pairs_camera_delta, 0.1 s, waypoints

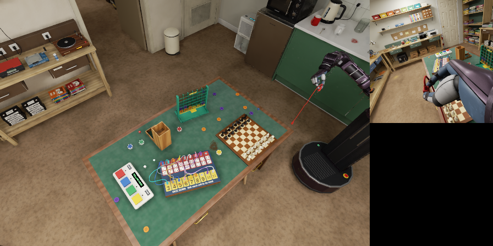R 832 -221 1292, 7 100 -2, -100 7 -6, 2, tips 11 28 104, 16 47 106, 6 38 53, -8 36 47, -18 35 42. Base. Camera 1472, 0 -59 -81

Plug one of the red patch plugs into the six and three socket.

position x=-7 y=+3 z=+2 rotation rx=-0.2 ry=+0.2 rz=+0.2 grip=-1 thumb thumb_x=+3 thumb_y=+13 thumb_z=-4 index index_x=+1 index_y=-14 index_z=-6 middle middle_x=+0 middle_y=-1 middle_z=+1 ring ring_x=+0 ring_y=-1 ring_z=+1 little little_x=+1 little_y=-1 little_z=+1 | base forward=+31 left=-19 turn_left=+4.9
